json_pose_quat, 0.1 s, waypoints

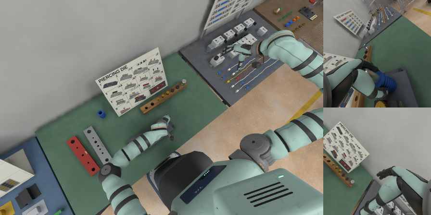R 376 -441 1303, 0 0 -100, 100 0 0, 81, tips 13 -10 103, 20 89 104, 5 90 105. L 378 -108 932, 0 0 -100, -49 87 0, 37, tips 13 -14 104, 20 -64 105, 6 -64 105. Base. Camera 243 118 1844, 24 -28 -93, -61 -79 8
{"right": {"position": [0.376, -0.441, 1.303], "rotation": [0.000, -0.707, -0.707, 0.000], "gripper": 0.081, "thumb": [0.013, -0.010, 0.103], "index": [0.020, 0.089, 0.104], "middle": [0.005, 0.090, 0.105]}, "left": {"position": [0.378, -0.108, 0.932], "rotation": [0.000, -0.253, 0.967, 0.000], "gripper": 0.037, "thumb": [0.013, -0.014, 0.104], "index": [0.020, -0.064, 0.105], "middle": [0.006, -0.064, 0.105]}, "base": [0.000, 0.000, 0.000]}

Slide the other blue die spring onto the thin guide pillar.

{"right": {"position": [0.377, -0.441, 1.303], "rotation": [0.001, -0.707, -0.707, 0.000]}, "left": {"position": [0.377, -0.109, 0.932], "rotation": [0.004, -0.250, 0.968, 0.003], "gripper": 0.045, "thumb": [0.013, -0.010, 0.104], "index": [0.020, -0.069, 0.105], "middle": [0.006, -0.068, 0.105]}}
